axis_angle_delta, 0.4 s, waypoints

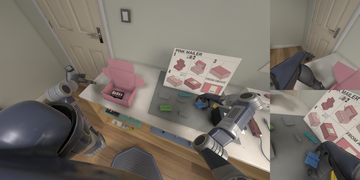R 589 -277 29, -9 15 -99, 84 55 0, 42, tips 15 8 124, 15 86 125, 6 44 75, -10 40 66, -21 39 60. L 397 483 172, 76 -20 -62, -26 -97 0, 96, tips 15 12 123, 21 -106 124, 4 -106 125, -13 -107 122, -28 -104 102. Base. Head 22 50. Camera 104 29 588, 59 24 -77, 38 -93 0

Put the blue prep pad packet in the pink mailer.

right position: 0.0 0.0 0.0; gripper: 2.3; thumb: 0.0 1.3 0.0; index: 0.0 -1.4 0.0; middle: 0.0 0.0 0.0; ring: 0.0 0.0 0.0; little: 0.0 0.0 0.0
left position: 0.0 0.0 0.0
